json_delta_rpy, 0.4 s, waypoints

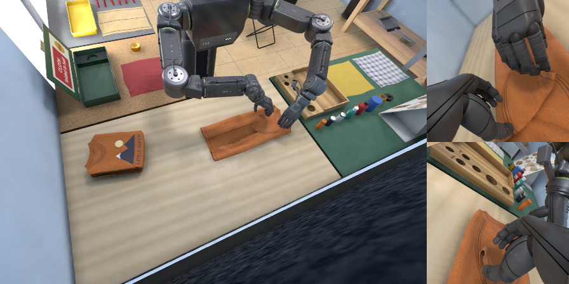R 486 79 64, 0 0 -100, 36 93 0, 36, tips 12 15 104, 18 64 106, 4 64 105, -10 64 102, -24 66 92. L 577 150 62, -1 0 -100, -38 93 1, 36, tips 13 -15 104, 18 -64 105, 3 -64 105, -10 -64 102, -23 -66 92. Base. Camera 907 -431 819, -40 26 -88, 41 91 8

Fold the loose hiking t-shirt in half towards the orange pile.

{"right": {"position": {"x": -18.7, "y": 89.4, "z": -10.6}, "rotation": {"roll": 0.0, "pitch": -0.3, "yaw": 21.5}, "thumb": {"thumb_x": 0.1, "thumb_y": -0.6, "thumb_z": 0.8}, "index": {"index_x": 0.0, "index_y": -0.1, "index_z": 0.0}, "middle": {"middle_x": 0.0, "middle_y": 0.1, "middle_z": 0.0}, "ring": {"ring_x": 0.0, "ring_y": 0.1, "ring_z": 0.0}, "little": {"little_x": 0.1, "little_y": 0.2, "little_z": 0.0}}, "left": {"position": {"x": 28.0, "y": 13.7, "z": -10.7}, "rotation": {"roll": -0.1, "pitch": -0.3, "yaw": -22.1}, "grip": 0.45, "thumb": {"thumb_x": 0.1, "thumb_y": 0.2, "thumb_z": 0.0}, "index": {"index_x": 0.0, "index_y": -0.1, "index_z": 0.0}, "middle": {"middle_x": 0.0, "middle_y": -0.1, "middle_z": 0.0}, "ring": {"ring_x": 0.0, "ring_y": -0.1, "ring_z": 0.0}, "little": {"little_x": 0.0, "little_y": -0.2, "little_z": 0.0}}, "base": {"forward": 0.0, "left": 0.1, "turn_left": 0.0}}
